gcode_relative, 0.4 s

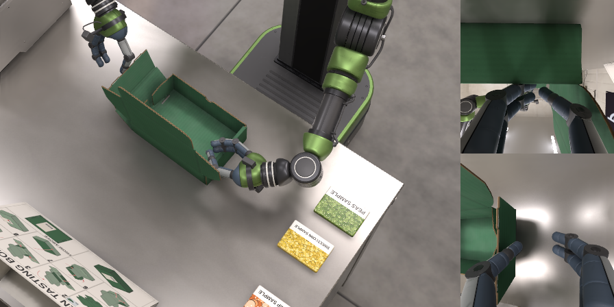R 576 -231 112, 38 21 -90, 5 -98 -21, 47, tips 0 -33 145, 12 32 147, -12 32 146. L 614 111 95, -4 -95 -31, 99 -7 8, 4, tips 0 11 145, 12 -10 147, -12 -10 147. Base. Camera 1179 577 1752, -32 -24 -92, -58 81 -1

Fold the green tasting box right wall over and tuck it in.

T1 G91 G1 X2.0 Y66.5 Z18.4 A-3.2 B-5.1 C-1.1 S47.9
T2 G91 G1 X0.0 Y0.0 Z0.0 A0.0 B0.0 C0.0 S3.5
